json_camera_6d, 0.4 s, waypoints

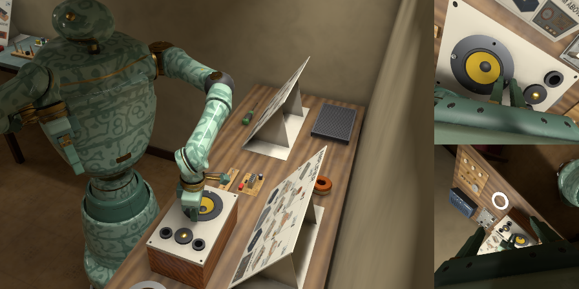R -344 47 899, 28 90 33, -44 -18 88, 96. L -64 202 1062, 0 78 62, -13 62 -78, 15. Base. Camera 963, 0 -78 -62
{"right": {"position": [-0.344, 0.047, 0.899], "rotation": [-0.851, 0.395, -0.347, -0.442, -0.181, 0.879], "gripper": 0.096}, "left": {"position": [-0.064, 0.202, 1.062], "rotation": [0.992, 0.079, -0.099, -0.127, 0.615, -0.778], "gripper": 0.015}, "base": [0.000, 0.000, 0.000]}

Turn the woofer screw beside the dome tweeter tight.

{"right": {"position": [-0.344, 0.047, 0.899], "rotation": [-0.851, 0.395, -0.347, -0.442, -0.181, 0.879], "gripper": 0.096}, "left": {"position": [-0.063, 0.202, 1.062], "rotation": [0.674, -0.464, 0.575, 0.739, 0.417, -0.529], "gripper": 0.015}, "base": [0.000, 0.000, 0.000]}
